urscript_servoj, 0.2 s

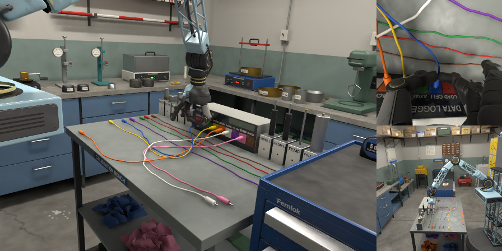R joints 16 51 22 96 -23 30 -70, 805 26 895, 13 10 -99, 5 99 10, 0, tips 0 -15 159, 30 104 172, 0 7 160, -30 104 171. Torso joints 575. Base. Camera -106 -686 1242, 74 61 -29, 65 -76 6
servoj([0.2749, 0.8849, 0.3882, 1.6684, -0.3960, 0.5256, -1.2184])
rq_move(255)
set_thumb([0.000, -0.015, 0.159])
set_index([0.030, 0.104, 0.172])
set_middle([0.000, 0.007, 0.160])
set_ring([-0.030, 0.104, 0.171])
set_torso([0.575])
set_base([0.000, 0.000, 0.0000])

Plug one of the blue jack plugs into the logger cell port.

servoj([0.2706, 0.8785, 0.3829, 1.6768, -0.3993, 0.5141, -1.2112])
rq_move(254)
set_thumb([0.000, -0.010, 0.156])
set_middle([0.000, 0.002, 0.157])
set_base([0.000, 0.000, -0.0001])
